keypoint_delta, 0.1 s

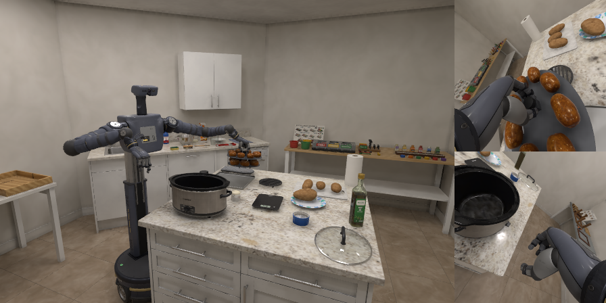R -458 427 1407, -1 100 0, 90 1 -44, 22, tips 15 21 124, 15 73 126, 7 43 74, -10 40 66, -21 39 59. L 135 474 2033, 8 100 3, -99 8 -15, 16, tips 14 -31 124, 24 -62 125, 5 -63 125, -10 -42 56, -22 -41 51. Base. Camera 715, 0 22 97, 100 0 0

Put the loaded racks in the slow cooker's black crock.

R497500499496499502505499498t500500500i500500500m500500500r500500500l500500499 L494478466517498503488500497t504468486i497516493m500514493r499500501l501500500 B500500500
